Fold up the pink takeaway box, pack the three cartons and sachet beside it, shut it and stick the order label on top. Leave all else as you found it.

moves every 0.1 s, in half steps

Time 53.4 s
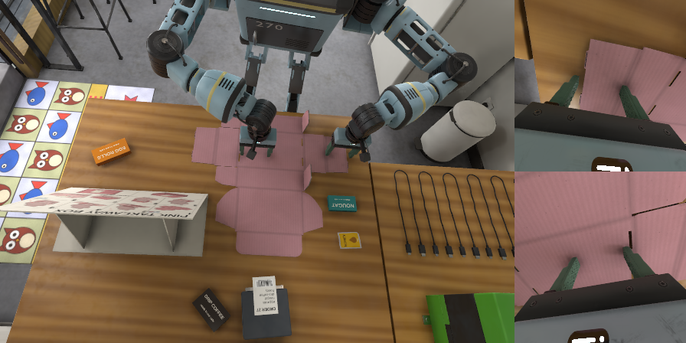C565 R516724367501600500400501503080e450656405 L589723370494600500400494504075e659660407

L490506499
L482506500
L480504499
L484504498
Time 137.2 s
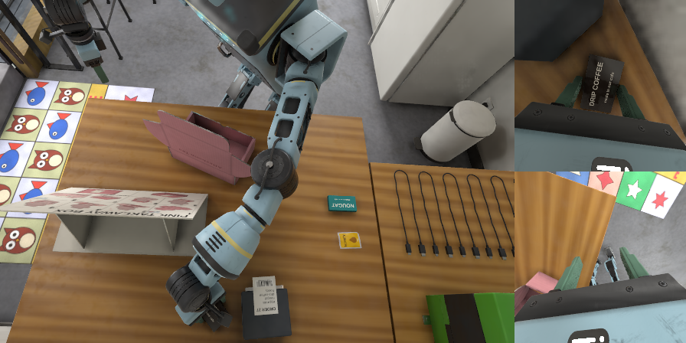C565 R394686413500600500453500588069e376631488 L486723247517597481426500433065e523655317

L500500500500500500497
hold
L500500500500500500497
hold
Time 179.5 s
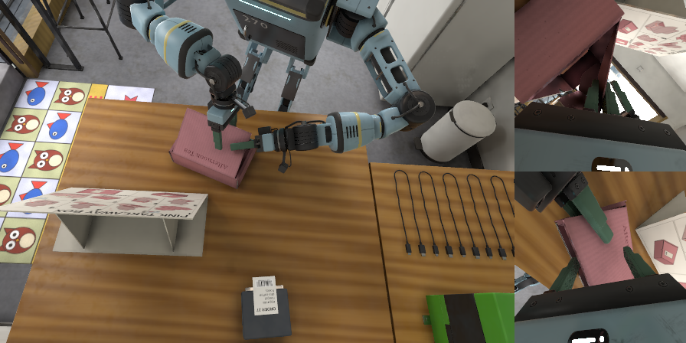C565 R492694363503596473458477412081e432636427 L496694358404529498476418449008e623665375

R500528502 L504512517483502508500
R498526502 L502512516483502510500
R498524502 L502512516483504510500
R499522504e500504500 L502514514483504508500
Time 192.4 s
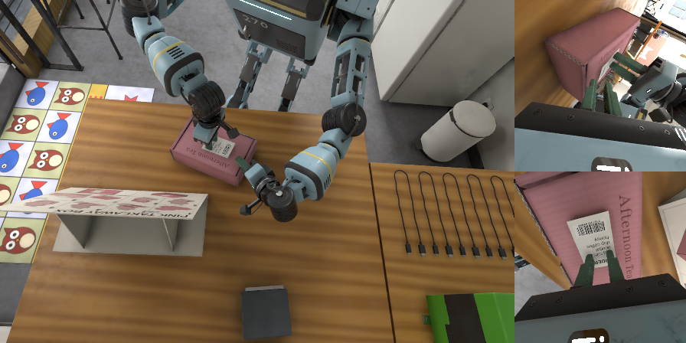C565 R480706365500600499462499407024e433643426 L502698348449542575458412521015e576674369

hold
hold
R504500499 L505490491487496492500
R508490497 L511480481472490484536
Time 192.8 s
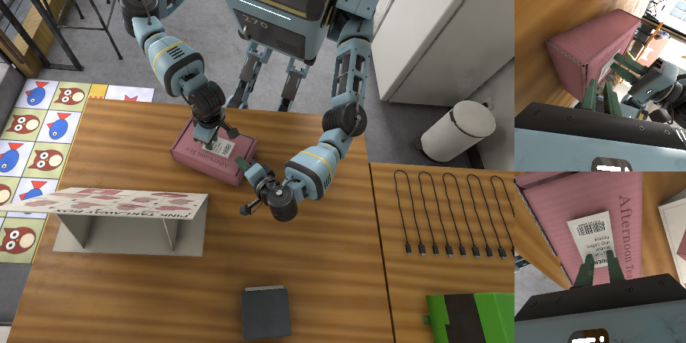C565 R480706365500600499462499407024e434643425 L502698348449547572455414524015e578673369

R521490493 L516472470458488480500
R528498490 L517468462447486475500
R517510492 L521464450443486474500e544436488
R504516499 L522466442445486476500
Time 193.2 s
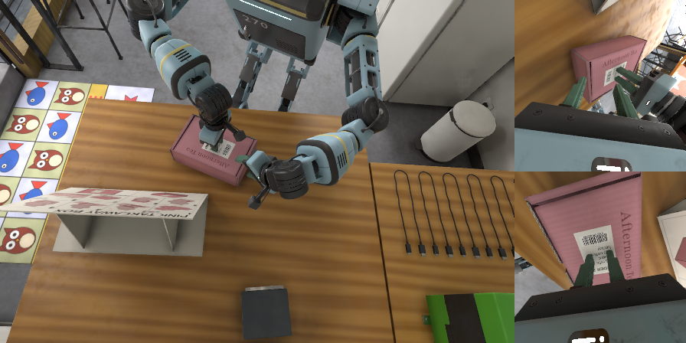C565 R485706363500600500462500407024e438644423 L506691339454577544439437547051e589662366

R500512500 L515472452454488482500
R500508500 L507478467468492485500
R504496499 L503490480483496492500
R508486497
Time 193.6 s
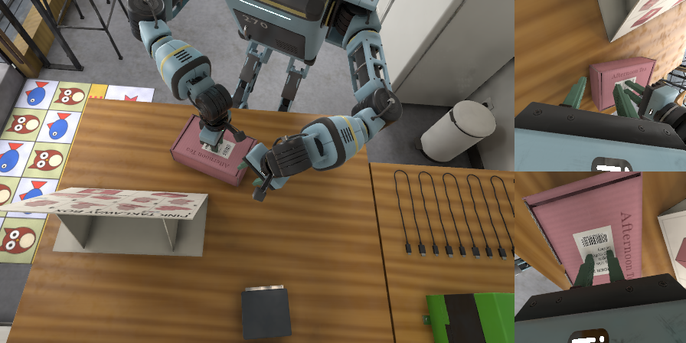C565 R485706363500600499462500407024e438644423 L508686332461590519429458557051e591655365

R519490493 L500500500
R527502492
R519514493
R506518497e508502497
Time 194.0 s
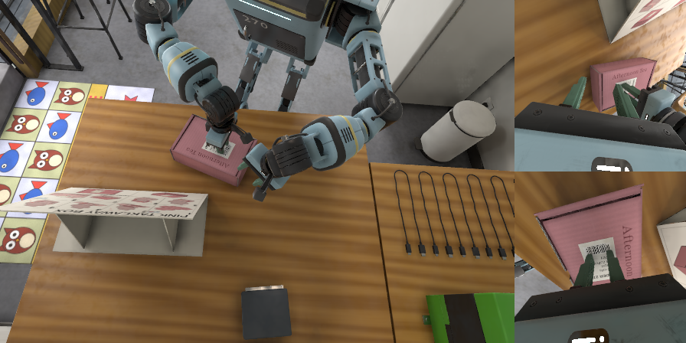C565 R490706361500600500462500407024e442644422 L508686332461590518429458557051e591655365

R498512500
R498508500
R502496498
R506486497
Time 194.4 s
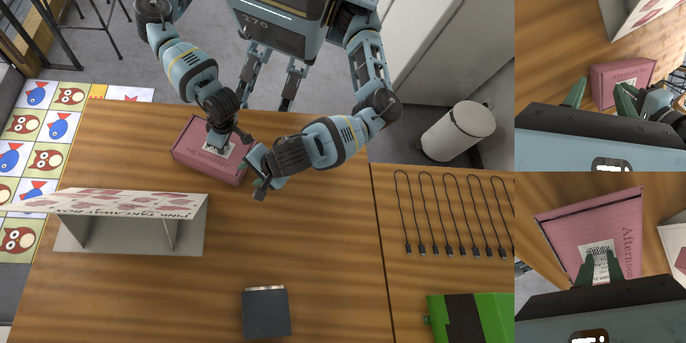C565 R490706361500600500462500407024e443643422 L508686332461590519429458557051e591655365

R519490493
R527502492
R519512493
R505516497
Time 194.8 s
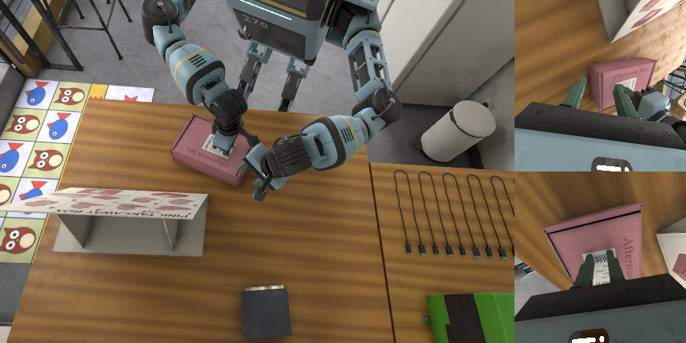C565 R494706359500600500462500407024e447644420 L508686332461590519429458557051e591654365

R498512500
hold
hold
R498480500
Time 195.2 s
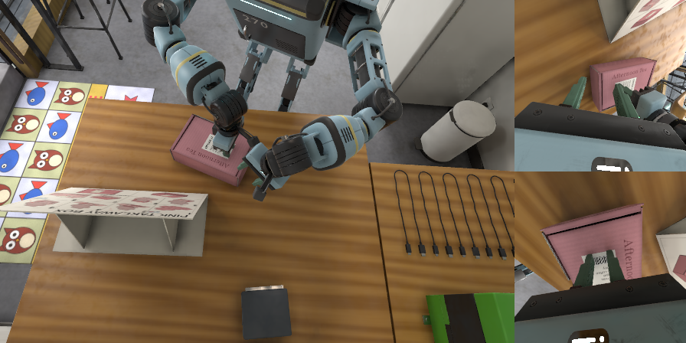C565 R494706359500600499462499407024e447644420 L508686332461590519429458557051e591654365

R498450500502500500526
R498418500e504452503
R500406502
R500418502
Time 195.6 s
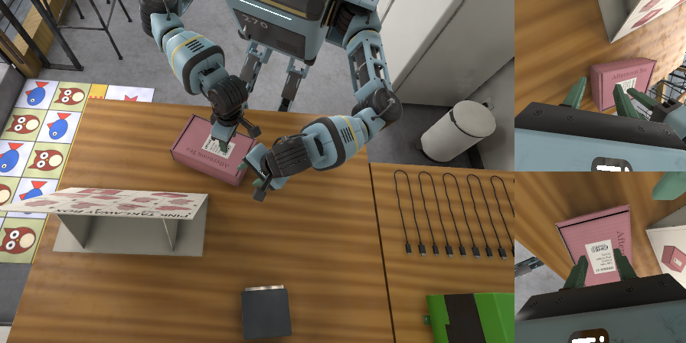C565 R494690359500600500462500407050e448636421 L508686332461590519429458557051e591654365

R500440500
R500468498
hold
hold
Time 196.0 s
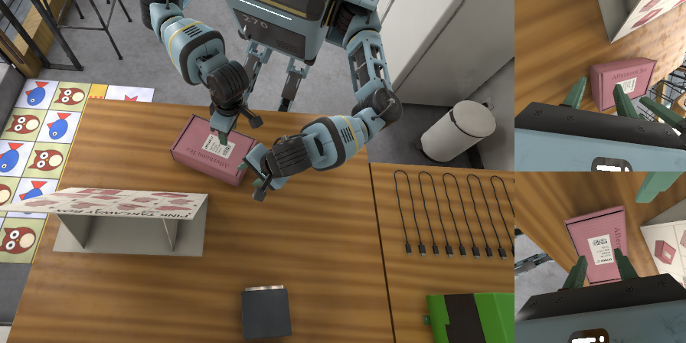C565 R494682359500600500462500407050e449632421 L508686332461590519429458557051e591654365

hold
hold
hold
hold
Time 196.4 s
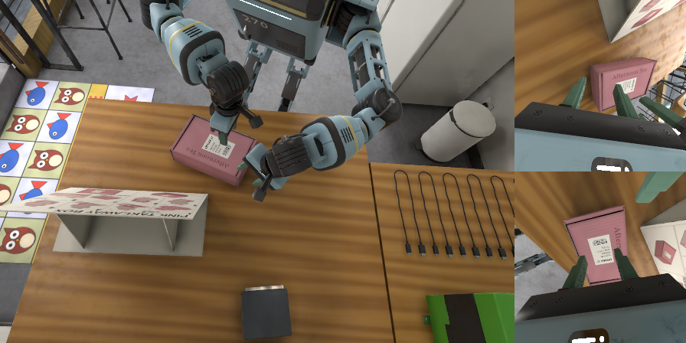C565 R494682359500600500462500407050e449632421 L508686332461590519429458557051e591654365

hold
hold
hold
hold
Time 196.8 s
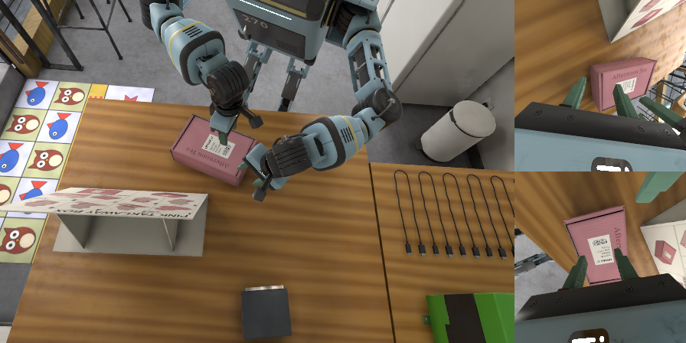C565 R494682359500600500462500407050e449632421 L508686332461590519429458557051e591654365

done
